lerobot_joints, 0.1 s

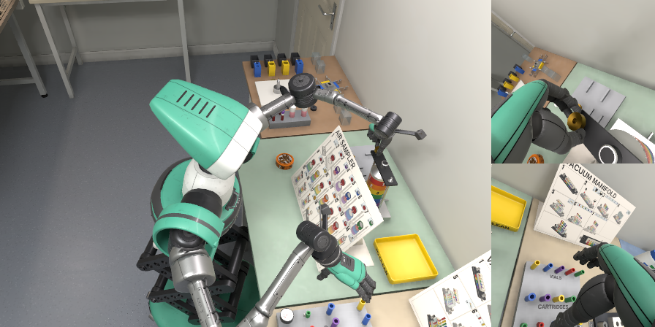R joints 88 60 -47 122 -109 101 -129, 475 -213 248, 0 0 -100, 100 0 0, 96, tips 15 -12 123, 21 106 124, 4 106 125, -13 107 122, -28 104 102. L joints 124 46 -104 83 73 -115 113, 559 344 224, 0 1 -100, -6 -100 -1, 23, tips 15 -28 124, 24 -66 125, 6 -66 125, -9 -40 63, -21 -39 57. Torso joints 216. Base. Camera 336 -745 1188, -16 67 -72, 97 25 2
{"right_j1.pos": 87.6, "right_j2.pos": 60.1, "right_j3.pos": -46.8, "right_j4.pos": 121.8, "right_j5.pos": -109.4, "right_j6.pos": 100.5, "right_j7.pos": -128.8, "right_grip.pos": 100, "right_thumb_x.pos": 14.9, "right_thumb_y.pos": -12.0, "right_thumb_z.pos": 123.1, "right_index_x.pos": 21.1, "right_index_y.pos": 105.6, "right_index_z.pos": 124.2, "right_middle_x.pos": 3.9, "right_middle_y.pos": 106.3, "right_middle_z.pos": 125.3, "right_ring_x.pos": -12.5, "right_ring_y.pos": 106.7, "right_ring_z.pos": 121.6, "right_little_x.pos": -28.1, "right_little_y.pos": 104.4, "right_little_z.pos": 102.2, "left_j1.pos": 124.4, "left_j2.pos": 45.7, "left_j3.pos": -103.5, "left_j4.pos": 83.4, "left_j5.pos": 72.7, "left_j6.pos": -115.4, "left_j7.pos": 113.4, "left_grip.pos": 24, "left_thumb_x.pos": 15.2, "left_thumb_y.pos": -28.1, "left_thumb_z.pos": 124.3, "left_index_x.pos": 23.9, "left_index_y.pos": -65.7, "left_index_z.pos": 125.5, "left_middle_x.pos": 6.4, "left_middle_y.pos": -66.2, "left_middle_z.pos": 125.4, "left_ring_x.pos": -9.4, "left_ring_y.pos": -39.9, "left_ring_z.pos": 63.2, "left_little_x.pos": -20.7, "left_little_y.pos": -38.9, "left_little_z.pos": 57.1, "t1.pos": 215.6, "forward.pos": 0.0, "left.pos": 0.0, "turn_left.pos": 0.0}

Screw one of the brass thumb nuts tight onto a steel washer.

{"right_j1.pos": 87.6, "right_j2.pos": 60.1, "right_j3.pos": -46.8, "right_j4.pos": 121.9, "right_j5.pos": -109.4, "right_j6.pos": 100.5, "right_j7.pos": -128.7, "right_grip.pos": 100, "right_thumb_x.pos": 14.9, "right_thumb_y.pos": -12.0, "right_thumb_z.pos": 123.1, "right_index_x.pos": 21.1, "right_index_y.pos": 105.6, "right_index_z.pos": 124.3, "right_middle_x.pos": 3.9, "right_middle_y.pos": 106.3, "right_middle_z.pos": 125.3, "right_ring_x.pos": -12.6, "right_ring_y.pos": 106.7, "right_ring_z.pos": 121.6, "right_little_x.pos": -28.1, "right_little_y.pos": 104.3, "right_little_z.pos": 102.2, "left_j1.pos": 128.9, "left_j2.pos": 49.5, "left_j3.pos": -108.0, "left_j4.pos": 89.6, "left_j5.pos": 73.1, "left_j6.pos": -108.1, "left_j7.pos": 105.1, "left_grip.pos": 8, "left_thumb_x.pos": 15.9, "left_thumb_y.pos": -38.4, "left_thumb_z.pos": 121.8, "left_index_x.pos": 22.9, "left_index_y.pos": -59.2, "left_index_z.pos": 124.0, "left_middle_x.pos": 6.3, "left_middle_y.pos": -60.0, "left_middle_z.pos": 123.2, "left_ring_x.pos": -9.4, "left_ring_y.pos": -39.9, "left_ring_z.pos": 60.3, "left_little_x.pos": -20.0, "left_little_y.pos": -39.4, "left_little_z.pos": 55.5, "t1.pos": 215.9, "forward.pos": 0.0, "left.pos": 0.0, "turn_left.pos": 0.0}
